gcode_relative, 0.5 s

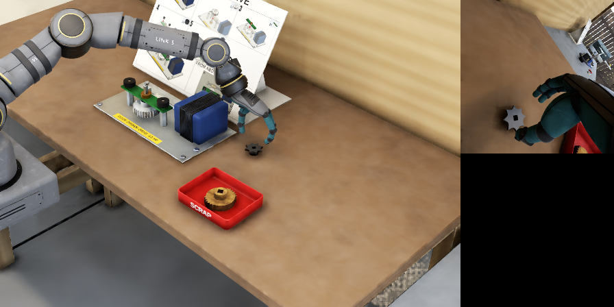R 594 -279 59, 0 0 -100, 29 -96 0, 55, tips 12 5 104, 20 73 105, 5 73 105. Base. Camera -466 -1299 1058, 56 58 -58, 73 -68 2

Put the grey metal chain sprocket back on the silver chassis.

G91 G1 X0.2 Y0.2 Z-1.8 A0.0 B0.0 C0.0 S55.9
